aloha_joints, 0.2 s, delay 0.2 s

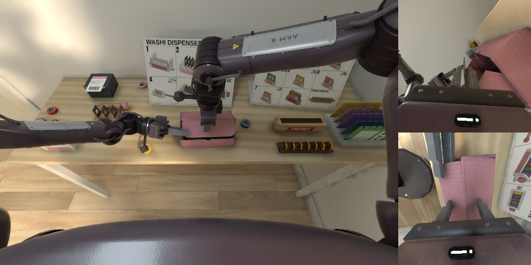R joints 110 14 -116 97 -65 7 81, 501 -26 155, 17 0 -99, 98 2 17, 58. L joints 80 47 -128 88 26 53 -66, 466 49 132, -10 -99 -12, 74 1 -67, 14. Torso joints 740. Base. Head 0 56. Camera 126 1 639, 56 0 -83, 0 -100 0
[1.392, 0.817, -2.231, 1.533, 0.454, 0.917, -1.158, 0.13, 1.926, 0.241, -2.026, 1.690, -1.137, 0.126, 1.414, 0.53, 0.740, 0.000, 0.000, 0.000, -0.001, 0.977]

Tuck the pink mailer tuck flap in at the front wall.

[1.451, 0.885, -2.246, 1.521, 0.396, 0.959, -1.112, 0.00, 1.925, 0.241, -2.028, 1.690, -1.136, 0.121, 1.414, 0.53, 0.740, 0.000, 0.000, 0.000, 0.001, 0.977]
